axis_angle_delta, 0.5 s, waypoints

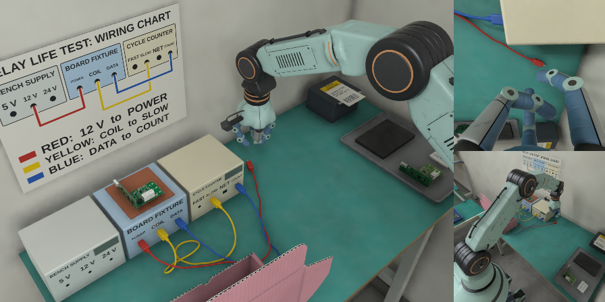R 614 18 911, 4 -5 -100, 86 -51 6, 31, tips 0 28 103, 18 11 147, -19 10 147. Base. Camera -20 637 1681, 57 -48 -67, -64 -77 0

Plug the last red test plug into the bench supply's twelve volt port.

position: -1.4 -0.4 -2.1; rotation: -0.49 -0.73 0.46 24.1; gripper: 3.1; thumb: 0.0 0.0 0.0; index: -0.1 0.1 0.0; middle: 0.0 0.0 -0.1
base: 0.0 0.0 0.0
